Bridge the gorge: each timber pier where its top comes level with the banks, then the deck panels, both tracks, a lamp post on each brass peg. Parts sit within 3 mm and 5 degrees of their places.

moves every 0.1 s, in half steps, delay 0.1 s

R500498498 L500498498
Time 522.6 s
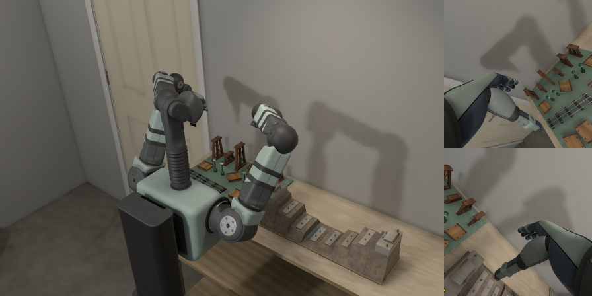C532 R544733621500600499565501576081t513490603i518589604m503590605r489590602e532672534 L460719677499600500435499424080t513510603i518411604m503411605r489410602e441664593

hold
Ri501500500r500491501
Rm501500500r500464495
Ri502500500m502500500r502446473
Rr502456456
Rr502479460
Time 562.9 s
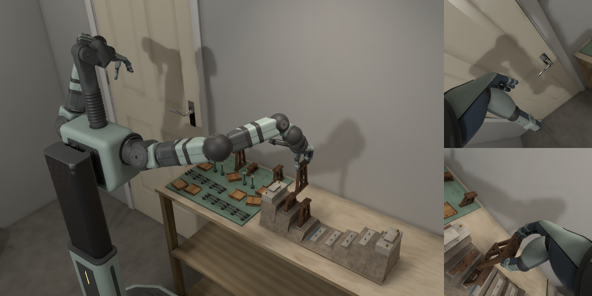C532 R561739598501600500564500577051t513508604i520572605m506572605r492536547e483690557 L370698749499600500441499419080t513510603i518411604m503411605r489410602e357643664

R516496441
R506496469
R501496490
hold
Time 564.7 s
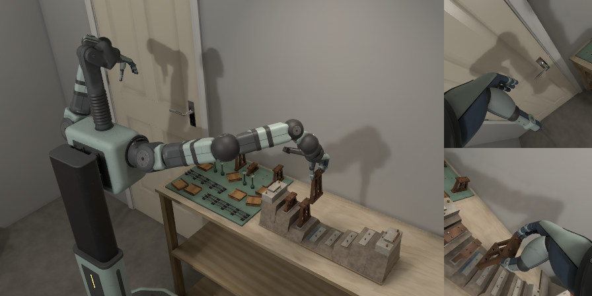C532 R573737581501600499564500577051t513508604i520572605m506572605r492536547e491689553 L379698743499600500441499419080t513510603i518411604m503411605r489410602e366643658

B500458499
B500467499
B500480499
hold
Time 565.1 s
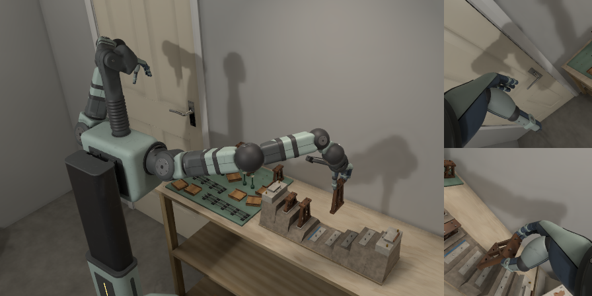C532 R589739570500600500565500576051t513508604i520572605m506572605r492536547e505689542 L395698732498600500440499420080t513510603i518411604m503411605r489410602e380643648

hold
hold
hold
hold
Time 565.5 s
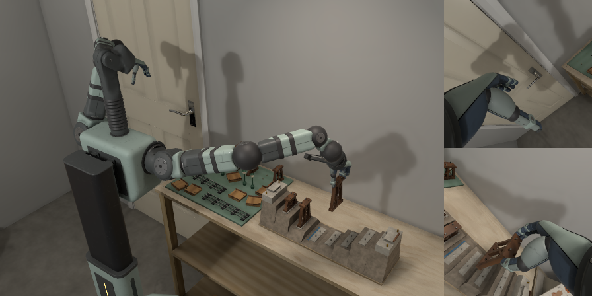C532 R586737571501600500564500576051t513508604i520572605m506572605r492536547e506689540 L393698733499600500441499420080t513510603i518411604m503411605r489410602e381643648

R503504492
hold
hold
hold
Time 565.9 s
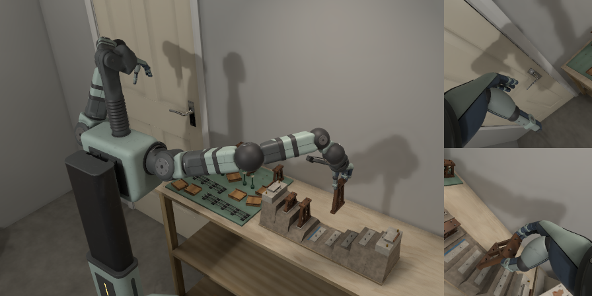C532 R588739569500600500565500576051t513508604i520572605m506572605r492536547e507689541 L395698732499600500440499420080t513510603i518411604m503411605r489410602e382643647

hold
R496516499
R495540497
R495564495
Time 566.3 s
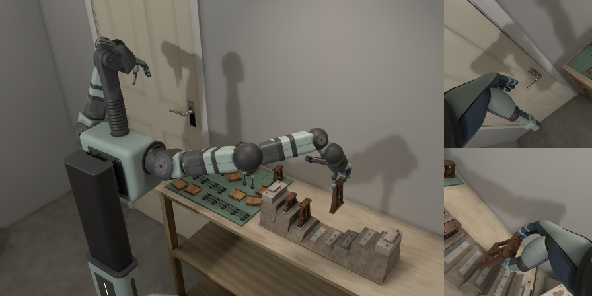C532 R587740570500600500565500576051t513508604i520572605m506572605r492536547e507690540 L394698732499600500440499420080t513510603i518411604m503411605r489410602e381643647

R493578495
R491588495
R490586497500498498500t502513499i500492500m499493500
R492572497
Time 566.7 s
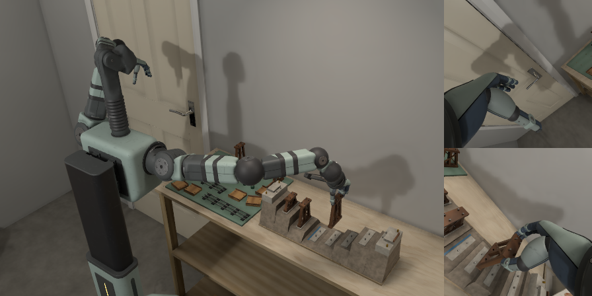C532 R587758569500600500564500576051t513508604i520572605m506572605r492536547e507699535 L395698732499600500440499420080t513510603i518411604m503411605r489410602e381643647

R494556497
R495538497
R494522499
R494510501
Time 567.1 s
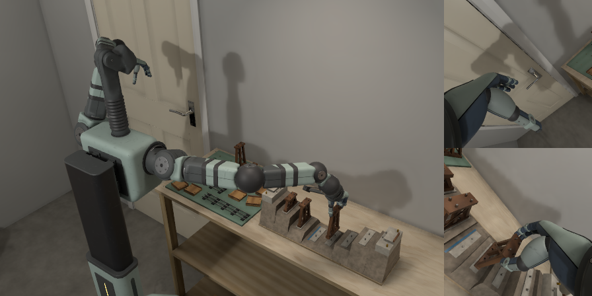C532 R586769569501600500564500577051t514508604i520572606m505572606r492536547e507705534 L394698732499600500440499420080t513510603i518411604m503411605r489410602e381643647

hold
R496498499t499514499m500494499
hold
R496498499
